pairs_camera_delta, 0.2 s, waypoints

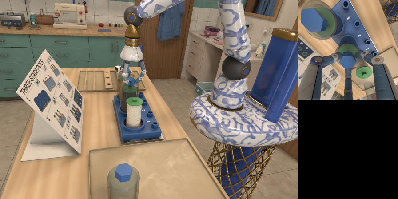R -79 -85 858, -9 87 49, 62 43 -65, 38, tips 0 -27 147, 24 14 147, -23 14 147. Base. Camera 552, 9 -87 -49

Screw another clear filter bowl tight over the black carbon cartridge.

position x=+0 y=+1 z=+0 rotation rx=-0.3 ry=+2.6 rz=+1.5 grip=-23 thumb thumb_x=+0 thumb_y=+23 thumb_z=-11 index index_x=-27 index_y=-16 index_z=-16 middle middle_x=+28 middle_y=-17 middle_z=-17 | base forward=+0 left=+0 turn_left=+0.0
